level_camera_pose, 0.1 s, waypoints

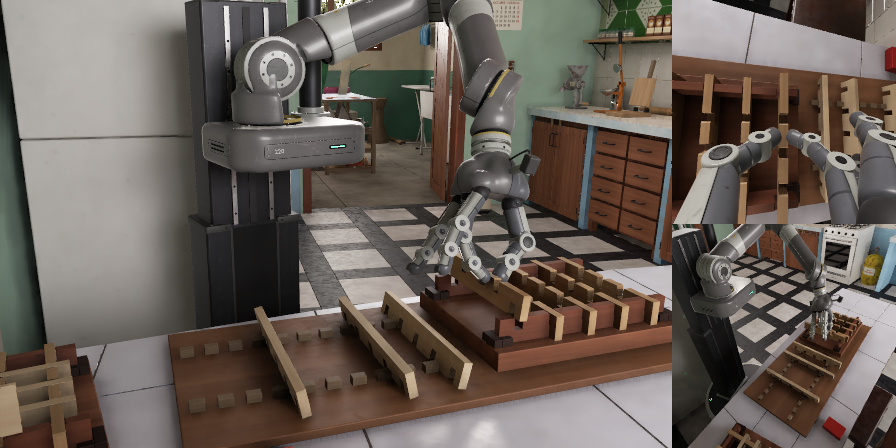R 226 298 853, -5 89 -46, -94 -19 -26, 5, tips 0 -15 174, 30 94 177, 0 13 177, -30 108 171. Base. Camera 415, 0 26 97, 100 0 0
R557575463495589454406481474005t500500500i500500500m500500500r500500500 B500500500

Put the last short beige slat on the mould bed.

R557575464495589455406481473000t500527485m500458473 B501500500
